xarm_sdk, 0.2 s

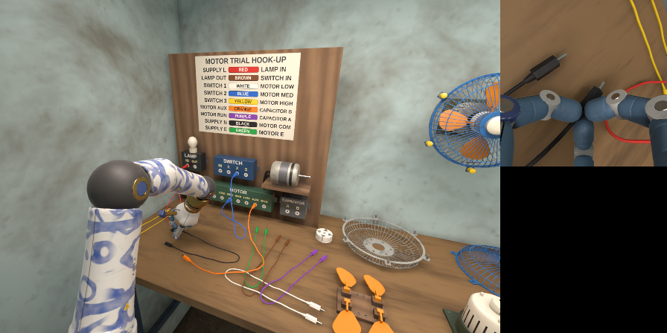R 494 206 41, 5 56 -82, 89 34 29, 5, tips 0 -11 132, 9 5 132, -10 6 131. Base. Camera -66 -306 547, 88 35 -33, 37 -93 2
arm.set_servo_cartesian([493.7, 205.7, 41.4, 160.5, -29.1, 120.7])
arm.set_gripper_position(32)
arm.move_thumb(0.0, -10.8, 131.5)
arm.move_index(9.0, 4.9, 132.0)
arm.move_middle(-9.6, 5.6, 131.5)
base.move(0.0, 0.0, 0.0)

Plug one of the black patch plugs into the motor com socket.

arm.set_servo_cartesian([493.8, 205.8, 43.2, 160.5, -29.2, 120.7])
arm.set_gripper_position(9)
arm.move_thumb(0.0, -9.2, 130.3)
arm.move_index(8.2, 4.1, 131.7)
arm.move_middle(-7.7, 3.3, 129.6)
